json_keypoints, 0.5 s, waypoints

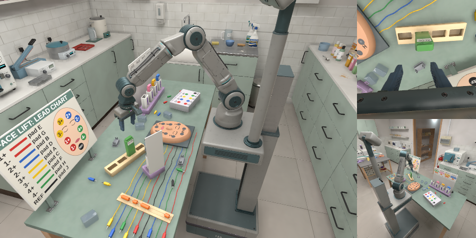R 534 277 197, 16 -8 -98, 39 92 -1, 55. Base. Camera 61 1022 831, 22 -78 -58, -96 -27 -1
{"arm": {"points": [514.5, 285.9, 314.9, 519.1, 242.3, 197.1, 548.7, 311.4, 196.6]}, "base": [0.0, 0.0, 0.000]}

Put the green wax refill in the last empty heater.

{"arm": {"points": [508.9, 314.8, 291.2, 512.8, 271.3, 173.3, 543.4, 340.0, 172.9]}, "base": [-0.1, 0.0, 0.000]}
